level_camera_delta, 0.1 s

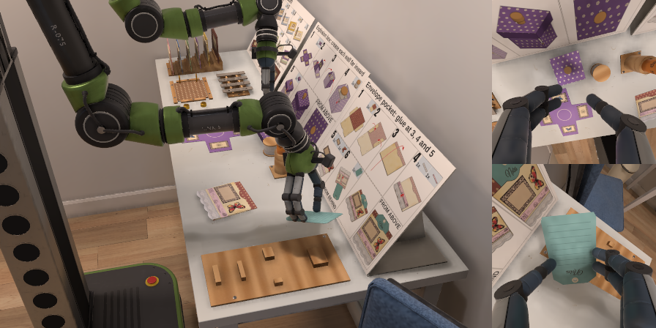R 120 724 848, 11 89 -45, -64 -28 -72, 53, tips 0 -35 145, 12 35 147, -12 35 147. L 46 664 1320, 1 100 0, -10 0 -100, 36, tips 0 27 145, 12 -26 146, -12 -26 147. Base. Camera 1609, -1 57 82, 100 3 0

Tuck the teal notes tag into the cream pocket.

R494491516481470503485t500503500i500498500m500498500 L500500500500500500501t500501500i500500500m500500500 B500500500
